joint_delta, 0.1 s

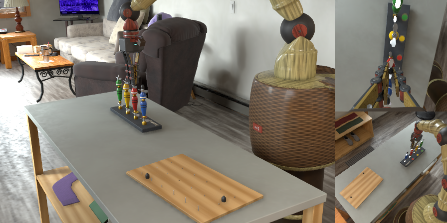R joints 31 26 27 75 0 52 45, 594 -341 194, -1 0 -100, -97 -24 1, 10. Torso joints 287. Base. Camera 1149 1339 628, -37 -88 -31, -92 39 -3

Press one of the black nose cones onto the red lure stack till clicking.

R501499501501505498496512 B500500500
